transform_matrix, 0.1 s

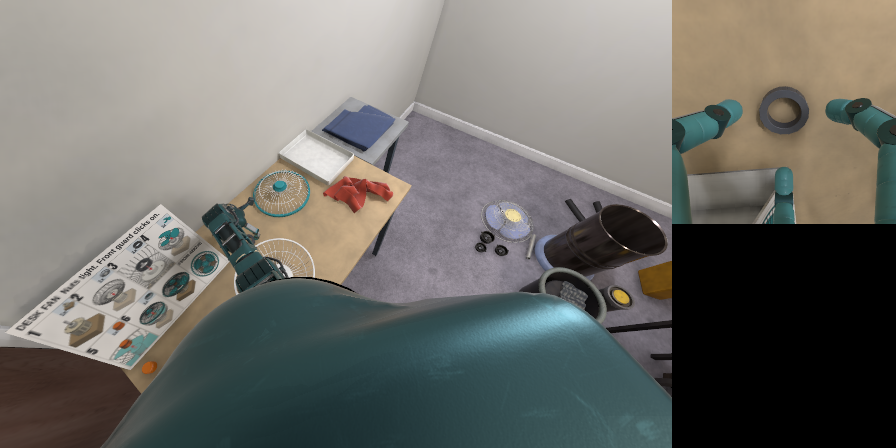R 604 109 61, -1 0 -100, -100 7 1, 81, tips 0 -49 152, 42 24 153, -42 24 153. Base. Camera 89 -29 860, 44 -21 -87, -44 -90 0
matrix: -0.075 -0.997 -0.007 0.604 -0.997 0.075 -0.001 0.109 0.002 0.007 -1.000 0.061; gripper: 0.081; thumb: 0.000 -0.049 0.152; index: 0.042 0.024 0.153; middle: -0.042 0.024 0.153
base: 0.000 0.000 0.000

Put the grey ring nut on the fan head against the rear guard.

matrix: -0.075 -0.997 -0.007 0.604 -0.997 0.075 -0.001 0.109 0.002 0.007 -1.000 0.053; gripper: 0.076; thumb: 0.000 -0.044 0.152; index: 0.038 0.021 0.153; middle: -0.038 0.021 0.153
